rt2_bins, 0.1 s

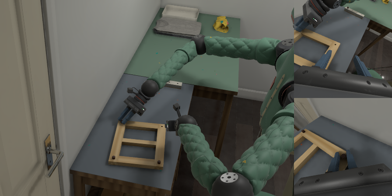R 827 91 35, 49 62 -61, 78 -62 0, 22. L 561 133 97, 29 -73 -62, -93 -37 0, 70. Camera 433 1501 1156, 16 -81 -56, -97 -23 6

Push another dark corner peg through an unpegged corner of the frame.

0 125 124 137 128 127 128 172 129 144 135 128 128 140 94
